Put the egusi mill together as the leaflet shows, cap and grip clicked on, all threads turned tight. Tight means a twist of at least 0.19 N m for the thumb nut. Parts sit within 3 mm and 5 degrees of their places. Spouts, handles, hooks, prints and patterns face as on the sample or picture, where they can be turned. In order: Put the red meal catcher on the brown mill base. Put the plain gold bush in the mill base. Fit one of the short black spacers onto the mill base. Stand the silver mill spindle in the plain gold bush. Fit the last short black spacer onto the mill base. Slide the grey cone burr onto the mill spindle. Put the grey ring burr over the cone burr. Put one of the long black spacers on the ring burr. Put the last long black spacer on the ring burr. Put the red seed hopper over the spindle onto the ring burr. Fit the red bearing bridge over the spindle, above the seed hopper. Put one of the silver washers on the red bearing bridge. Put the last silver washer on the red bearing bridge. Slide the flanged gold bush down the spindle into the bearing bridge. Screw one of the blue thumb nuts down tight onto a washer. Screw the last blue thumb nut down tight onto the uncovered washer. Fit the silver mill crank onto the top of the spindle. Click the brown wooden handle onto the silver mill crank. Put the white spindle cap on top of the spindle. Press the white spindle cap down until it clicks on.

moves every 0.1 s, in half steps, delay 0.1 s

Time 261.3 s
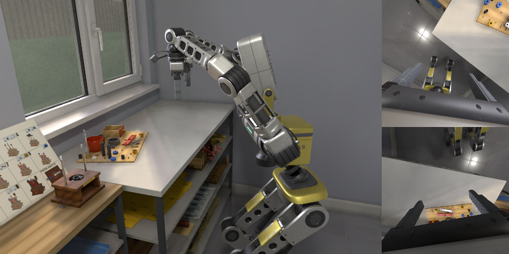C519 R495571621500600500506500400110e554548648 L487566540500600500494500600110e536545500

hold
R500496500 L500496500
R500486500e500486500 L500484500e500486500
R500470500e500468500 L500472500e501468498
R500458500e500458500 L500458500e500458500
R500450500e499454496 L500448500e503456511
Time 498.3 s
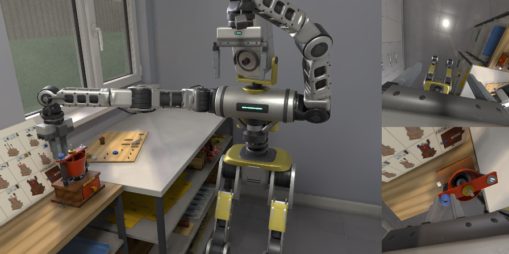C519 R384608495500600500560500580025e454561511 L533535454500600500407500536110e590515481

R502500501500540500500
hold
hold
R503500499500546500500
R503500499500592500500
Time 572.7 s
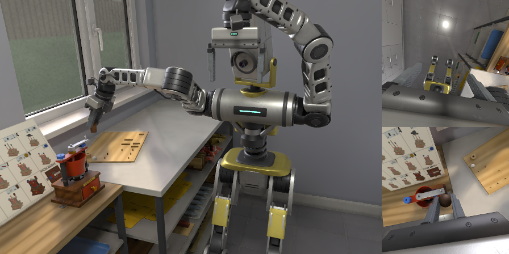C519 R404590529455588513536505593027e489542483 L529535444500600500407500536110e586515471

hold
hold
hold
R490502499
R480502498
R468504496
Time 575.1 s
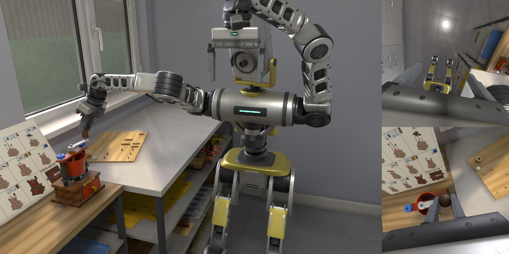C519 R395595528454588513536505593027e482545484 L529535444500600500407500536110e586515471

R500516500
R500518500
R500520500
R500522500499500497500
R500526500
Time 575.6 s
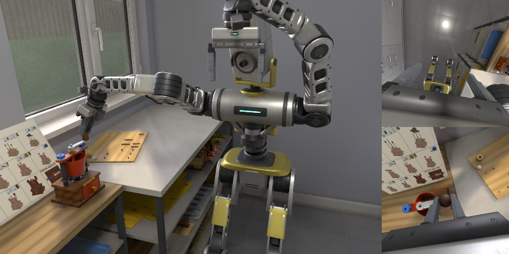C519 R395598528454588512536506593027e482546484 L529535444500600500407500536110e586515471

R500532500500500494500
hold
hold
hold
R500522500
R500512500501500496500
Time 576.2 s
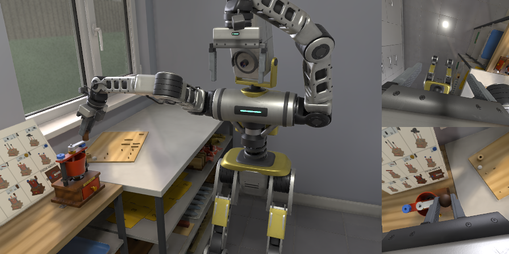C519 R395598528454588512536507593027e481546484 L529535444500600500407500536110e586515471

R500502500
R500494500503500499500
R500492500
hold
hold
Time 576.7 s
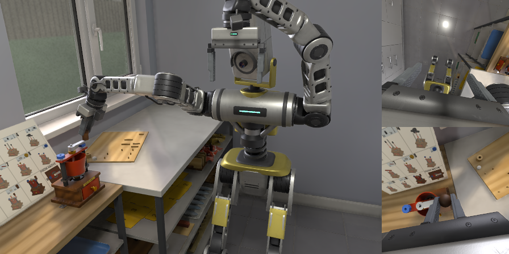C519 R395597528455588513536505593027e482546484 L529535444500600500407500536110e586515471

hold
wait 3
R500502500
R500506500
R500506500
hold
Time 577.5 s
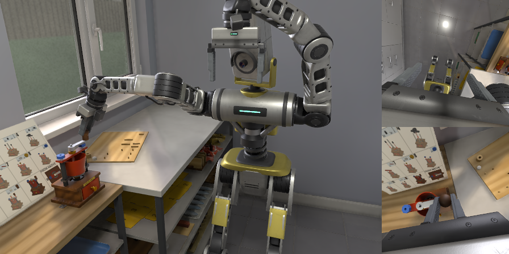C519 R395598528455588513536505593027e482546483 L529535444500600500407500536110e586515471

hold
R500500500500500500512
hold
hold
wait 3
R500488500
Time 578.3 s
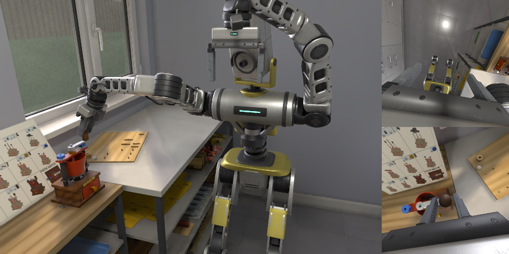C519 R395598528455588513536505593039e482546483 L529535444500600500407500536110e586515471

R499472504500500500497
R497454516499500497500
R494450532497500495500
R485482560499500491500e454466540
R478522583498500487500
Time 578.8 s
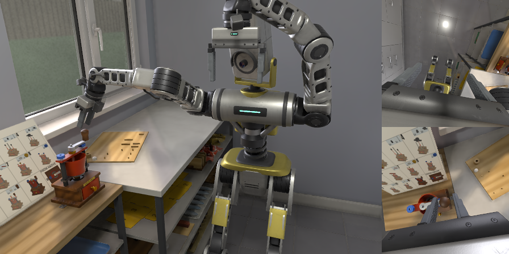C519 R394589531456589512536505593036e480542486 L529535444500600500407500536110e586515471

R474544595497500484500
R476548595497498484500
R477548593497498484500
R477550591497500484500
R479556586498500487500
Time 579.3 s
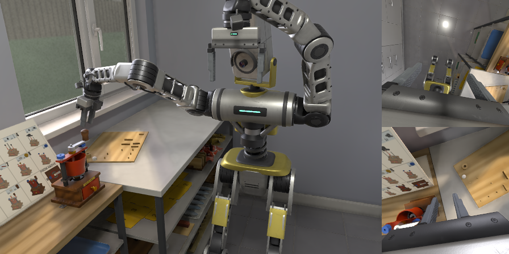C519 R388599556469595509536503593036e459538503 L529535444500600500407500536110e586515471

R482564578497500489500
R483572566499500489500
R486578557499500491500
R490584545500500494500
R491586535499500496500
